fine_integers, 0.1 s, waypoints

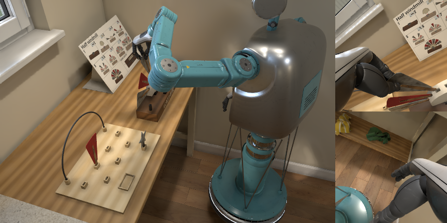R 223 -82 693, -36 19 -91, 92 26 -30, 96, tips 15 -12 123, 21 106 124, 4 106 125. L 477 346 1123, 7 -7 -99, -82 -57 -1, 0, tips 14 -39 124, 20 -48 125, 5 -52 124. Base. Camera -353 1062 1736, 53 -55 -65, -73 -68 -2
22348,-8217,69283,-16963,-21376,1012,9600,1504,-1202,12308,2121,10564,12425,404,10633,12533,47701,34568,112273,27499,-14394,1482,0,1439,-3875,12436,2037,-4823,12479,464,-5226,12374,0,0,0

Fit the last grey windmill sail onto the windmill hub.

22306,-8210,69244,-16963,-21374,1010,9600,1500,-1198,12309,2123,10560,12426,403,10630,12534,47956,34229,111334,27605,-13979,1201,0,1820,-5773,11732,1979,-4163,12175,444,-4818,12178,-38,11,-2
